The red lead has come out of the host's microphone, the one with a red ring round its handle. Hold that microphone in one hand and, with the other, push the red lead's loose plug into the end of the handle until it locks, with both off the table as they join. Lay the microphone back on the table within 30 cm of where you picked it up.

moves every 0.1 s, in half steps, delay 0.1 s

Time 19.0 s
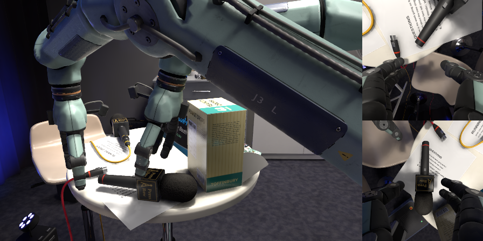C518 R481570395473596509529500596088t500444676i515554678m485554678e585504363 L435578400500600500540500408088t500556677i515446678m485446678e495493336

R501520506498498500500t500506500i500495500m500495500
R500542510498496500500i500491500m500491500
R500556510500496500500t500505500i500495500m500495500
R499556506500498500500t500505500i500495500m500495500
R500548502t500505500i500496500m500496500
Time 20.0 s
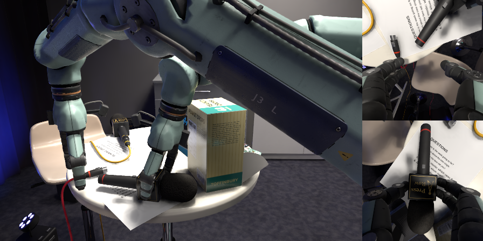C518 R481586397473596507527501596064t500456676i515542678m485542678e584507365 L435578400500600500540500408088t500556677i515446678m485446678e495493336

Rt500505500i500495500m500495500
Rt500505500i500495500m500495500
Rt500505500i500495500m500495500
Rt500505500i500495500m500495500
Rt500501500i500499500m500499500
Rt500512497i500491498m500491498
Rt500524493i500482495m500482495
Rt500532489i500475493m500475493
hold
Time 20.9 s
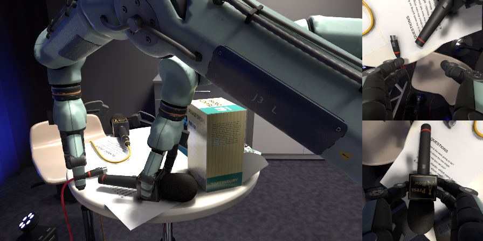C518 R481586397473596507527501596052t500463676i515537678m485537678e584508365 L435578400500600500540500408088t500556677i515446678m485446678e495493336

Rt500531489i500475493m500475493
Rt500531490
hold
hold
hold
R500496500
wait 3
R502476500 Lt500497500i500503500m500503500
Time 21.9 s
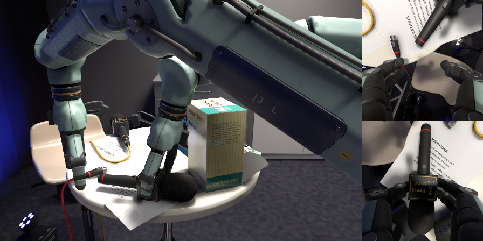C518 R481586397473596507527500596052t500463676i515537678m485537678e584508365 L435578400500600500540500408088t500556677i515446678m485446678e495493336

R503456493 Lt500493500i500507500m500507500
R507446466497500503500 Lt500490496i500510496m500510496
R513448436493500504500 L500498502t500489491i500511491m500511491
R521454420489500504500 L502496508t500489486i500511486m500511486
R531464416487500505500 L504496518t500489485i500510485m500510485
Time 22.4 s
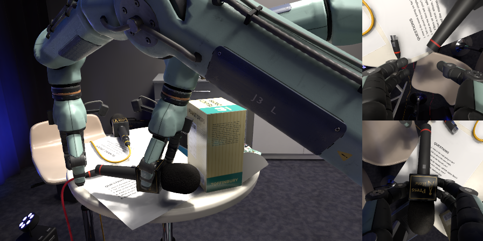C518 R483574386470595502527506596052t500463676i515537678m485537678e589495360 L435578401500600500540500408060t500542669i515460670m485460670e495493337

R545474425485500505500 L504494526t500490490i500510490m500510490
R555480433485500505500 L502492530t500493495i500505495m500505495
R564488445485500505500 L502496530i500503499m500503499
R572494456483500506500 L503506532t500498500i500504500m500504500
R582500470481500506500 L501512535t500498501i500501500m500501500
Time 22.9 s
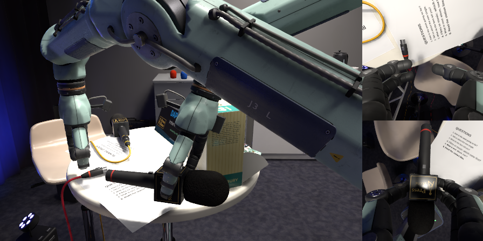C518 R498570368464593490526521594052t500463676i515537678m485537678e605474359 L436577409500600500540500408040t500531658i515469660m485469660e496498343

R590506483479500507500 L501518535t500503504i500505499m500505499
R588508491479500507500 L501522533t500498500i500502500m500502500
R573506498481500506500 L500524531
R549504502485500505500 L500522529
R523502501 L499520523
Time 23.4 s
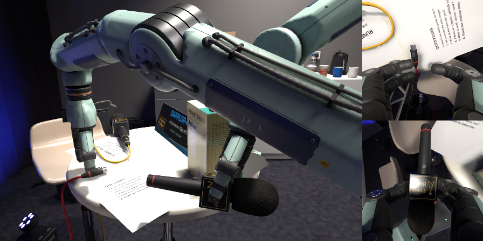C518 R518571365458587475525538589052t500463676i515537678m485537678e622464372 L436583417500600500540500408035t500530659i515472660m485472660e496508352

L500518518
L501514512
L500508510
L501504506
L500502502
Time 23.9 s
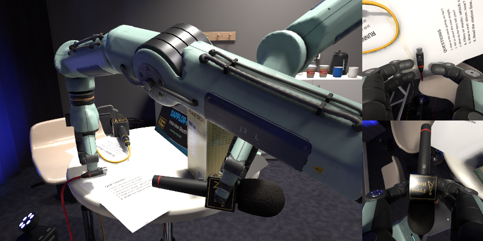C518 R518572365458587474525539589052t500463676i515537678m485537678e623465372 L436587421500600500540500408035t500529659i515472660m485472660e496513355

R500498500
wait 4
R500500500
hold
hold
hold
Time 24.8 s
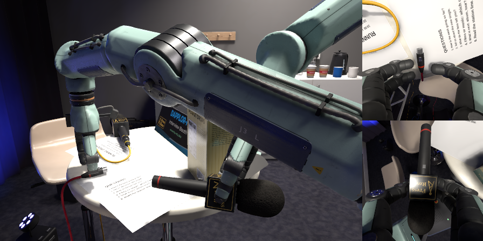C518 R518572365458587474525539589052t500463676i515537678m485537678e622465373 L436587421500600500540500408035t500529659i515472660m485472660e496512355

L500502502t500498500i500503500m500503500
L500506502t500496500i500505500m500505500
L500508502i500505500m500505500
L500510500t500496500i500505500m500505500
L502510502t500497500
L502510502t500497500
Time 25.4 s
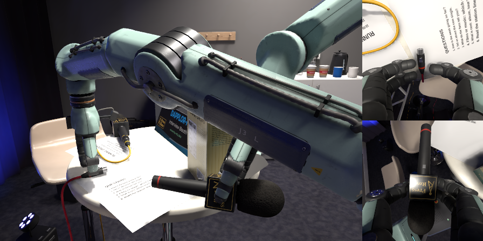C518 R518572365458587474525539589052t500463676i515537678m485537678e622465373 L436589421500600500540500408025t500525659i515478660m485478660e496514355

L500508502t500500499
L500510502t500497498i500504499m500504499
L500510502t500499500i500501500m500501500
L500510502t500498499i500502499m500502499
L500510502t500500501i500498501m500498501
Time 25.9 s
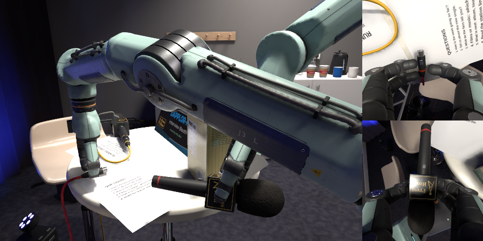C518 R518572365458587474525539589052t500463676i515537678m485537678e622465373 L436591421500600500540500408019t500522658i515481660m485481660e496515356

L502510500
L502510500
L500510502i500499500m500499500
L500510502
L500510502
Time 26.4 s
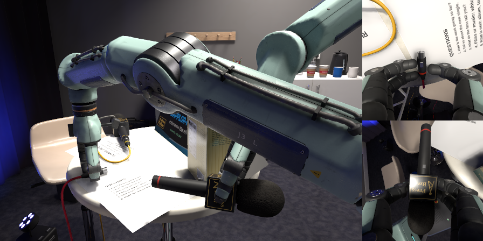C518 R518572365458587474525539589052t500463676i515537678m485537678e622465373 L437594422500600500540500408020t500522659i515479660m485479660e495516356

L500508500
L500500500
hold
hold
hold
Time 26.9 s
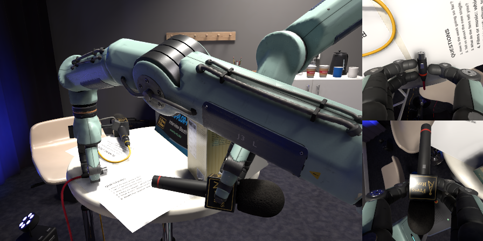C518 R518572365458587474525539589052t500463676i515537678m485537678e622465373 L436595422500600500540500408020t500522659i515479660m485479660e495516356

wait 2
Lt500499500m500501500
Lt500496500i500504500m500504500
Lt500495500i500505500m500505500
Lm500505500
Lt500500499i500501499m500501499
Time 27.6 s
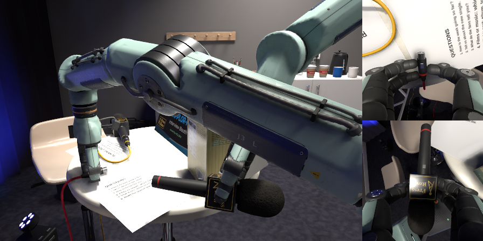C518 R518572365458587474525539589052t500463676i515537678m485537678e622465373 L436595422500600500540500408016t500520659i515481660m485482661e495516356

L500500500500500498500t500492495i500507496m500507496
Lt500485491i500513494m500512494
L500500500t500481489i500515492m500515492
hold
hold
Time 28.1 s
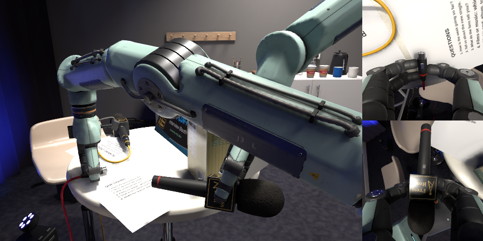C518 R518572365458587474525539589052t500463676i515537678m485537678e622465373 L436595422501600500540499408012t500518658i515483659m485484659e495517356

hold
Li500515493
L502496500
L502484500
L500474500
L500470500
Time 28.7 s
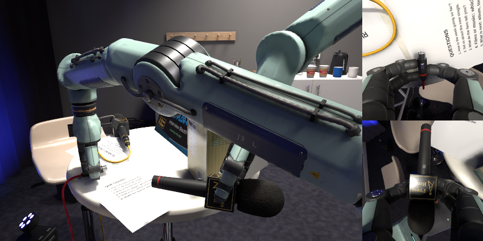C518 R518572365458587474525539589052t500463676i515537678m485537678e622465373 L437592422501600500540499408012t500518658i515483659m485484659e496516356

L500474500
L500484500
hold
hold
hold
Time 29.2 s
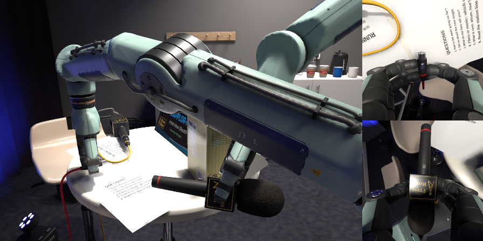C518 R518572365458587474525539589052t500463676i515537678m485537678e622465373 L436589422501600500540500408012t500518658i515483659m485484659e496516357

hold
hold
hold
hold
hold
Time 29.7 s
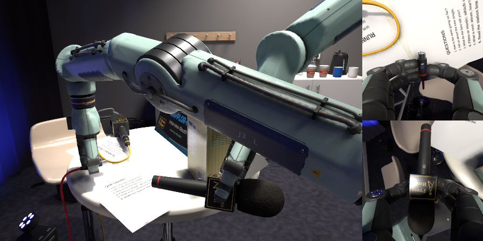C518 R518572365458587474525539589052t500463676i515537678m485537678e622465373 L436589422501600500540499408012t500518658i515483659m485484659e496516357

R482494500506498499500 L494486489502504502500
R459492499512496497500 L486472474502508502500
R442492498518492496500 L482460455502514502500
R435494504522492495500 L482460445502518502500
R431496513523492495500 L486460435503524503500
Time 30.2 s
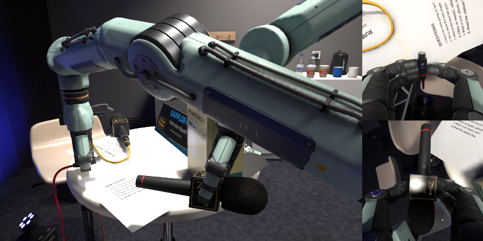C518 R507571366462591482521527594052t500463676i515537678m485537678e613469364 L433582414499600502531502405012t500518658i515483659m485484659e494505348

R432496517523492495500 L496466425503528503500
R434498527523492495500 L503474420503530503500
R437500532523492495500 L509480418503532503500
R448500532520492496500 L511482420503532503500
R457498530516494499500 L510482424503530503500
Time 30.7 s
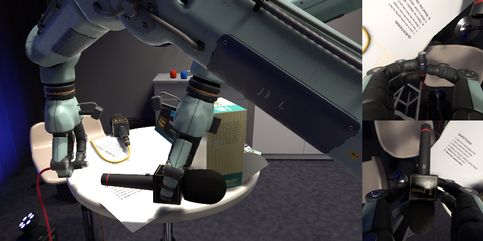C518 R490571373469595498514507599052t500463676i515537678m485537678e596483357 L433575393497600506503506400012t500518658i515483659m485484659e495485326

R471496525512496499500 L516484439503522503500
R481496516508496500500 L524486458502514502500
R490496508 L526492478500508500500
L523496491
L514498499
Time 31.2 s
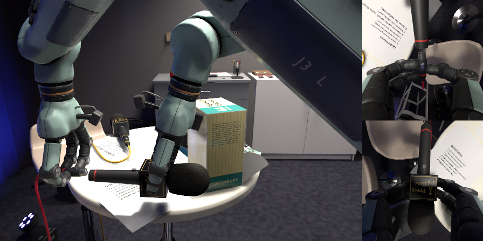C518 R485570377469595503512500599052t500463676i515537678m485537678e592488356 L439573383496600508490507401012t500518658i515483659m485484659e500477315

hold
hold
L500500500
hold
hold
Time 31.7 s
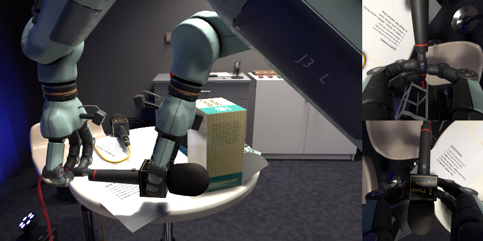C518 R485570377469595503512500599052t500463676i515537678m485537678e592488356 L439573383496600508490507401012t500518658i515483659m485484659e500476315

hold
hold
L498504500487498507500
L496508501476498513500
L498506502482498510500
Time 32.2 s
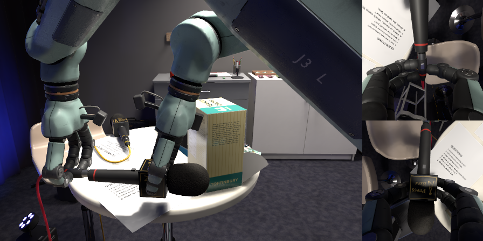C518 R485570377469595503512500599052t500463676i515537678m485537678e592488356 L439574383492600499491499400012t500518658i515483659m485484659e500477320

hold
hold
hold
L500500502
hold
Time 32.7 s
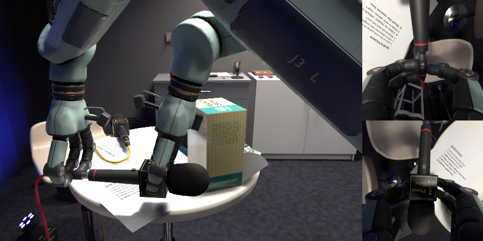C518 R485570377469595503512500599052t500463676i515537678m485537678e592488356 L438574382490599496492495400012t500518658i515483659m485484659e501477321

L502498500500500502500
hold
L502498502
L502498502498500500500
L504498501
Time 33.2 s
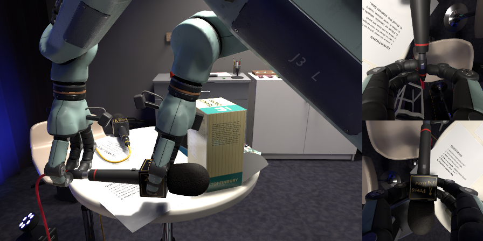C518 R485570377469595503512500599052t500463676i515537678m485537678e592488356 L439574383489599496492495400012t500518658i515483659m485484659e501477321

L508498500
L510498498
L510498498
L512498497
L516500499
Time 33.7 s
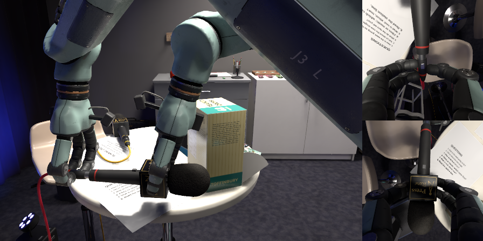C518 R486571377469595503512500599052t500463676i515537678m485537678e592488356 L440574382489599496492495400012t500518658i515483659m485484659e502476321

L520500498
L522500499
L527500500
L531502500
L533502499
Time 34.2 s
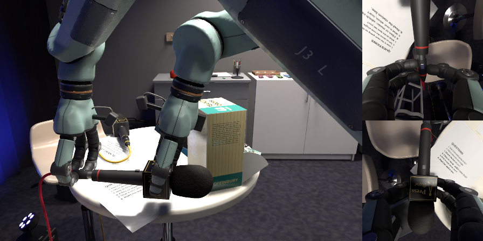C518 R487571377470595503512501599052t500463676i515537677m485537678e593487356 L442574382488599496492495400012t500518658i515483660m485484659e503475320

L535502501
L535502501
R482492504
L533504501
L531504503
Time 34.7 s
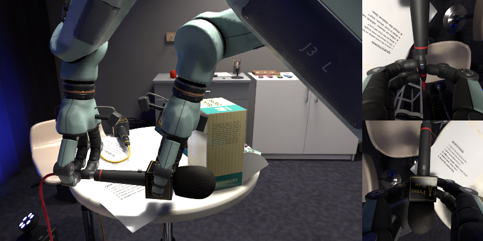C518 R488571377470595503512501599052t500463676i515536677m485537678e593486356 L443574381488599496493495400013t500518658i515482660m485484659e503474319

hold
L529504502
L519504504
L507502505
L499502504
L493502504
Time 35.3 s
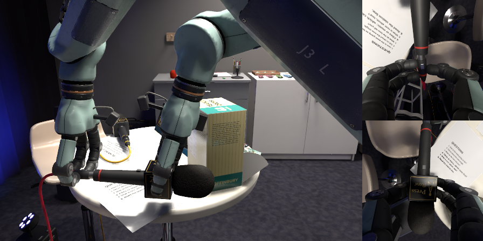C518 R487571377470595503512501599052t500463676i515536677m485537678e593487356 L442574382489599495493495400012t500518658i515483660m485484659e502476320

L493500504
L492500502
L494498501
L494498499
hold
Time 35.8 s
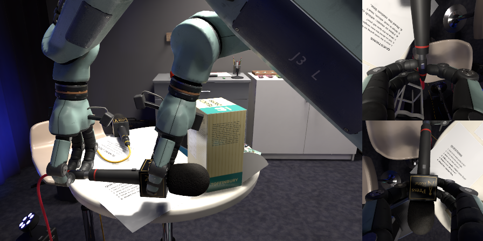C518 R485570377469595503512500599052t500463676i515537678m485537678e592488356 L439574383489599496492495400012t500518658i515483659m485484659e501477321

hold
hold
hold
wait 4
L502496500497500503500
L502496500495500503500e499502504
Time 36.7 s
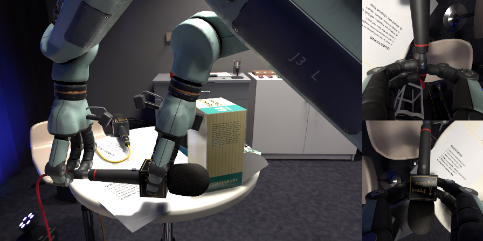C518 R485570377469595503512500599052t500463676i515537678m485537678e592488356 L439574382489599495492494401012t500518658i515483659m485484659e501477322

L502496502495500503500
L502498500
L506500499
L508500498
L510498500
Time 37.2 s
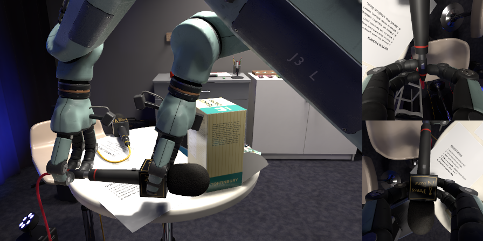C518 R485570377469595503512500599052t500463676i515537678m485537678e592488356 L440574382487599492492491401012t500518658i515483659m485484659e502477322

L510498500i500513494m500514493
hold
hold
hold
L508498500
L516498499
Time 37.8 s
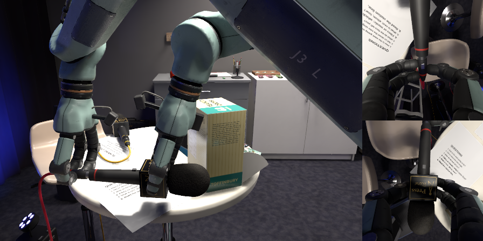C518 R485570377469595503512500599052t500463676i515537678m485537678e592488356 L441574382487599492492491401012t500518658i515483659m485484659e502476322

L518498498
L518498498
L520500500
L522500499
L522502499
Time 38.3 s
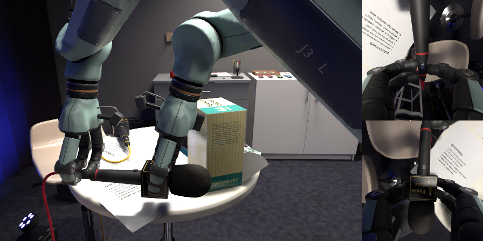C518 R486571377469595503512500599052t500463676i515537678m485537678e593487356 L444573382486599492492491401012t500518658i515483659m485484659e504474320

Li500514493
hold
hold
L507500503
L497500505
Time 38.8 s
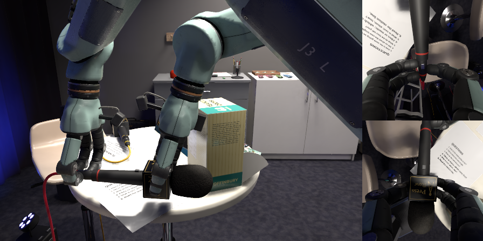C518 R486571377469595503511500599052t500463676i515537678m485537678e593487356 L444573381487599492492491401012t500518658i515483659m485484659e504474320

L489500504
L486500503
L490498500
L492498500
hold
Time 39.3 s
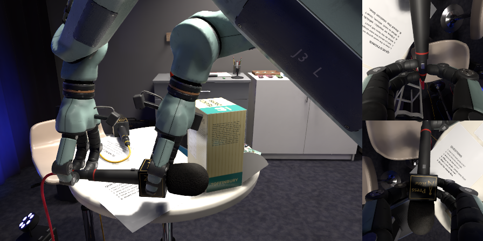C518 R485570377469595504512500599052t500463676i515537678m485537678e592488356 L442574382488599492492491401012t500518658i515483659m485484659e502476322

hold
L500498498
L504498499500500500500t500486492i500511495m500511495
L504498499t500495498i500504499m500504499
Lt500501500i500501500m500500501
Li500499500m500499500
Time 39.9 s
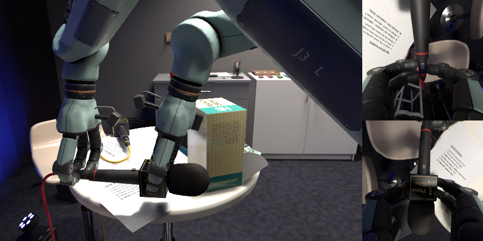C518 R485570377469595503512500599052t500463676i515537678m485537678e592488356 L442574382488599492491491401013t500519659i515483660m485484660e503475321

Lt500500499
Lt500500499i500499499m500499499
Lt500502499i500498499m500498499
Li500498499m500497499
Lt500502499i500498499m500498499
Lt500501500i500499500m500499500
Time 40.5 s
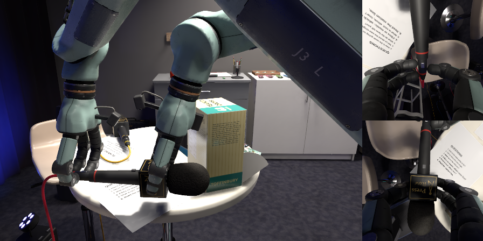C518 R485571377469595503512500599052t500463676i515537678m485537678e592488356 L442574382488599492492491401020t500522658i515480659m485480659e503476321

hold
Li500500501
Lm500499501
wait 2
L505468503t500503500i500496500m500496500
R498498502 L505438505t500506500i500493500m500493500
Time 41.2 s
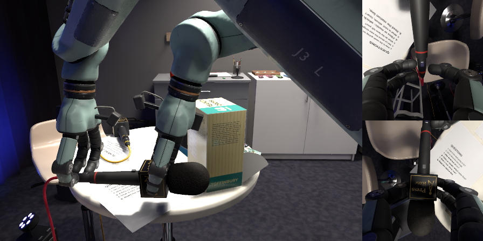C518 R485571377469595503512500599052t500463676i515537678m485537678e592488356 L442572382488599492492491401022t500523659i515479660m485478660e503475321

R491498514500506498500 L499426504t500506500
R479502527498512492500 L491432504
R475510536498514490500 L483438506
R483520547498514492500 L482448504
R494526557501514494500 L484454503500500500500
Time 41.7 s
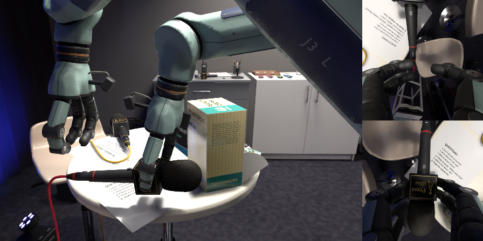C518 R481573385476597505521500598052t500463676i515537678m485537678e584503359 L440554383488599492492491401034t500529658i515472660m485472660e506473322

R501536561501510496500 L490470502
R504546558499506496500
R505546542
R500540518500502502500
R497522503 L500498500
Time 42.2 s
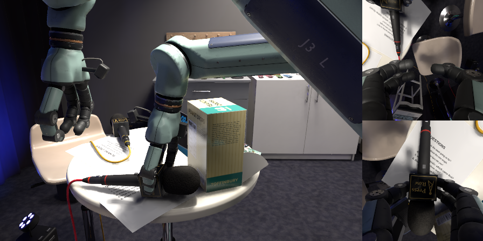C518 R482585397480598506527500596052t500463676i515537678m485537678e581516366 L438550384488599493491491401035t500529658i515472660m485472660e506473322

hold
hold
hold
R500500500
hold
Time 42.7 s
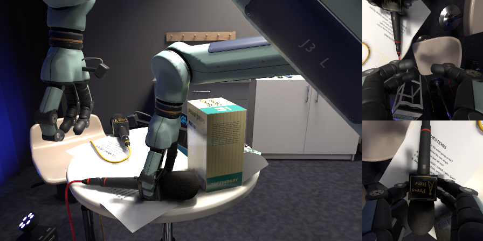C518 R482586397479598506527500596052t500463676i515537678m485537678e581516366 L438550384488599493491491401035t500529658i515472660m485472660e506473323

hold
R500502500500500498500t500518495i500486497m500486497
Rt500502500i500499500m500499500
Rt500499500i500501500m500501500
hold
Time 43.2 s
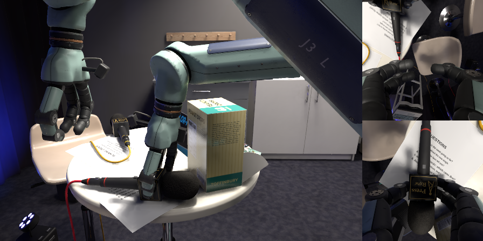C518 R482586397480598506527500596055t500461676i515538678m485538678e580517366 L438550384488599493491491401035t500529658i515472660m485472660e506473323

Rt500499500i500501500m500501500
hold
Rt500497500i500503500m500503500
Rt500497500i500503500m500503500
hold
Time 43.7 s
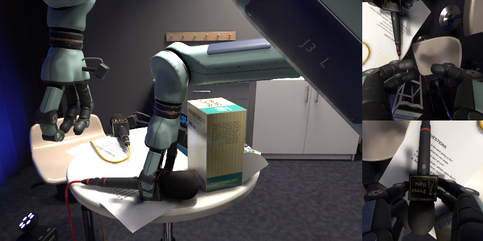C518 R482586397480598506527500596060t500458676i515541678m485541678e580518366 L438550384488599493491491401035t500529658i515472660m485472660e506473323

Rm500501500
hold
hold
hold
hold
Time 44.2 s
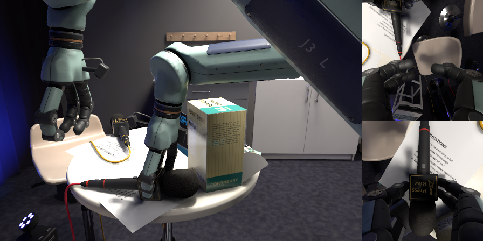C518 R482586397480598506527500596062t500457676i515542678m485542678e580518366 L438550384488599493491491401035t500529658i515472660m485472660e506473323

R504480499t500498500i500502500m500502500
R508460498t500494500i500505500m500505500
R512438497t500493500i500506500m500506500
R515430495
R517424494
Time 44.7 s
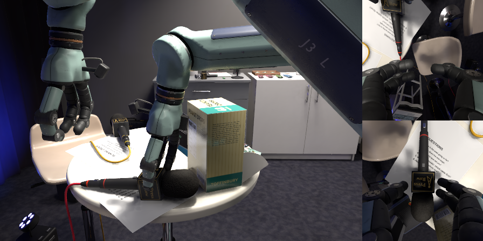C518 R484574396480598506527500596073t500451676i515547678m485547678e582511366 L438550384488599493491491401035t500529658i515472660m485472660e506473323

R519428494
R518438496
R512454497
R506476499
R504494499
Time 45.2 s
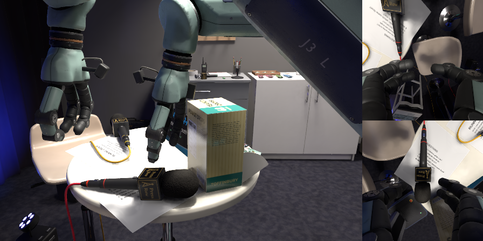C518 R487560395480598506527500596075t500450676i515547678m485547678e585504365 L438550384488599493491491401035t500529658i515472660m485472660e506473323

hold
hold
hold
hold
hold
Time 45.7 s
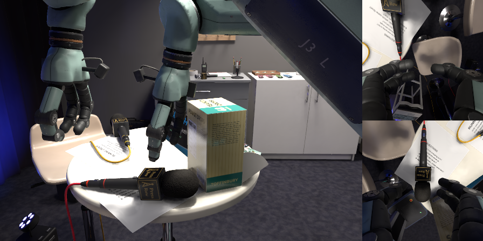C518 R487560395480598506527500596075t500450676i515547678m485547678e585504365 L438550384488599493491491401035t500529658i515472660m485472660e506473323

hold
hold
hold
hold
hold
